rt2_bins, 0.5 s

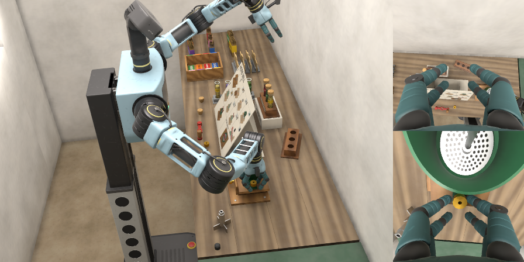R 424 -148 900, 0 0 -100, 99 14 0, 25, tips 19 -20 131, 19 22 132, -19 20 131, -19 -20 131. L 570 229 1353, 50 2 -87, 5 -100 0, 39, tips 19 27 131, 19 -28 131, -19 -27 131, -19 27 131. Base. Camera 211 -1458 2175, 1 80 -60, 99 -7 -8

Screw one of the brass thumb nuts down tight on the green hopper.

0 133 130 128 128 128 191 202 128 128 128 128 127 127 128 128 128 128 128 128 128 128 128 128 128 128 167 128 128 128 128 128 128 128 128 128 128 128 128 128 128 128
